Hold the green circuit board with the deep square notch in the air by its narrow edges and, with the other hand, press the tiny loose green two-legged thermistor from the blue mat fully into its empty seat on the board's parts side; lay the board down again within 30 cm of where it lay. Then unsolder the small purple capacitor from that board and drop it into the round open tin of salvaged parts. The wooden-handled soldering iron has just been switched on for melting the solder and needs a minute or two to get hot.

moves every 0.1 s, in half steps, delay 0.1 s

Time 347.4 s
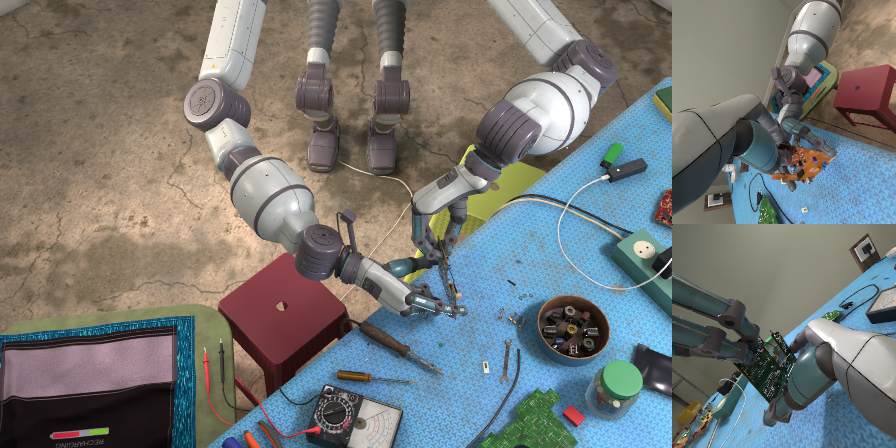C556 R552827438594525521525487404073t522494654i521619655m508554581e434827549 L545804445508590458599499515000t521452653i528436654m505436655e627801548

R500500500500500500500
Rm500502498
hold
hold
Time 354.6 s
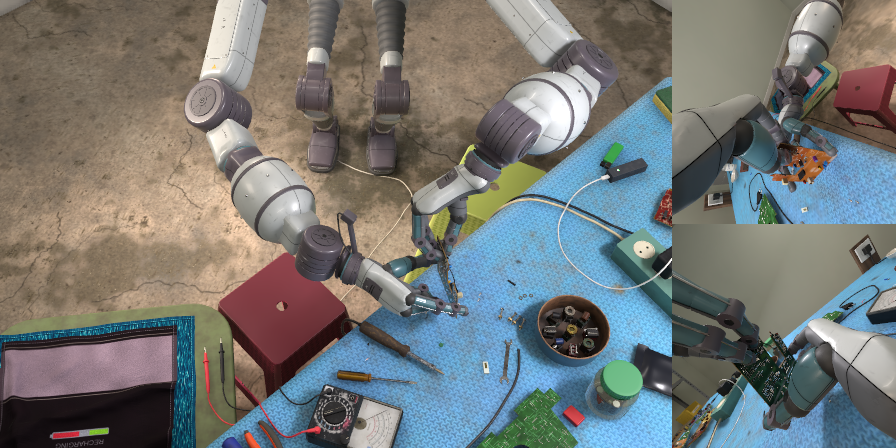C556 R552827438595525521524486404078t521489652i522618656m508556578e435827549 L545804445508590458599499515000t521452653i528435654m505436655e627801548

hold
hold
hold
Rt500507502
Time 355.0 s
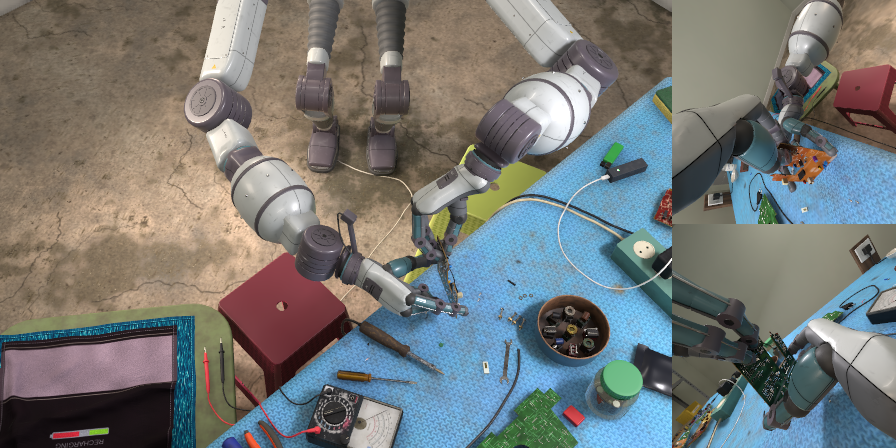C556 R552827438595525521524486404078t521489652i522618656m508556578e435827549 L545804445508590458599499515000t521452653i528435654m505436655e627801548

hold
hold
hold
hold
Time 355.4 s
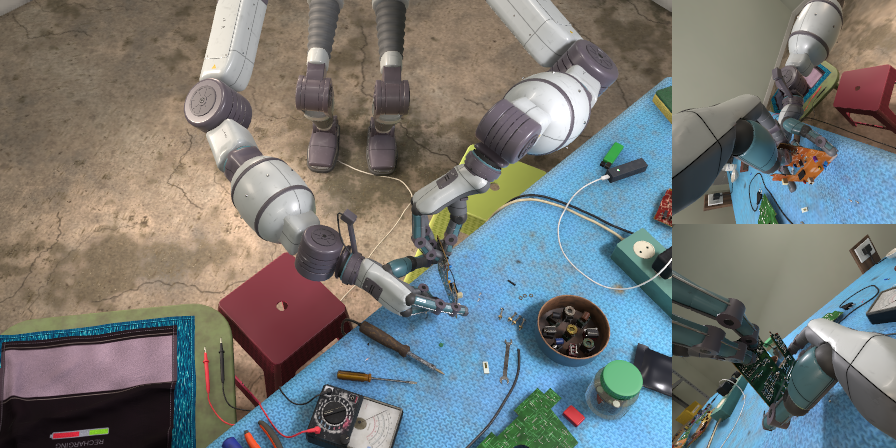C556 R552827438595525521524486404078t522489652i522618656m508556578e435827549 L545804445508590458599499515000t521452653i528435654m505436655e627801548

R502498502498500500500i501489502
hold
hold
R500500502t499507501
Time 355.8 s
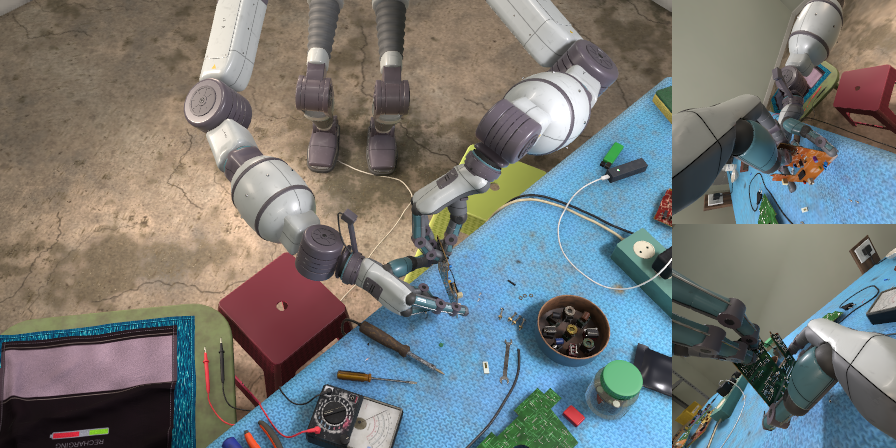C556 R552827438595525520524486404078t522489652i522618656m508556578e435828549 L545804445508590458599499515000t521452653i528435654m505436655e627801548

Rt499511503i501486503
R499500504t499508502i501488502
R499500506t499504501i501494501m500499504 Lt501470487
Rt499504500i501496500m500499507
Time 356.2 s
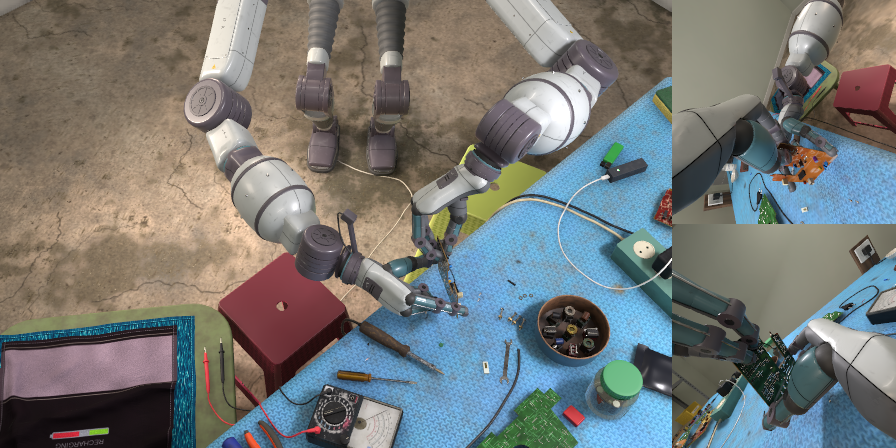C556 R552827438595525520524486404078t522489652i521619656m508556578e434828549 L545804445508590458599499515000t521452653i528435654m505436655e627801548

Ri501497500m500500507
Rt499502500i502497501m500500508
Rt499502500m500500507
Rm500499506
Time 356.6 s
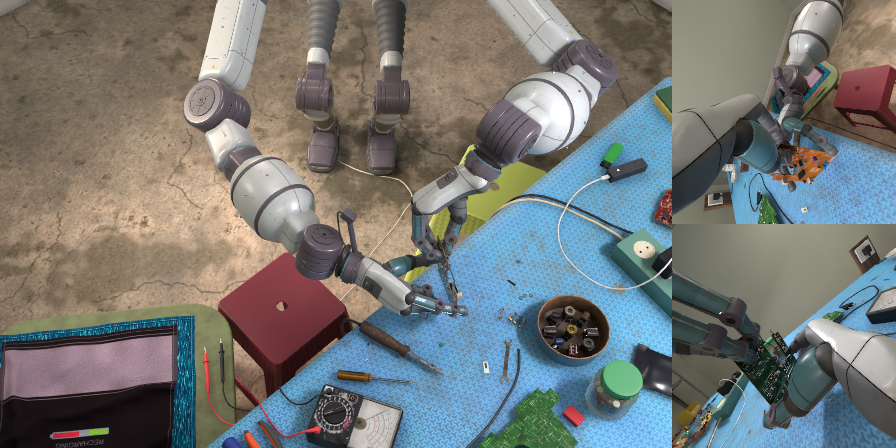C556 R552827438595525520524486404078t521491652i522622655m508555588e434828549 L545804445508590458599499515000t520452653i528436654m505436655e627801548

Ri501495501
Rt500502501
hold
hold
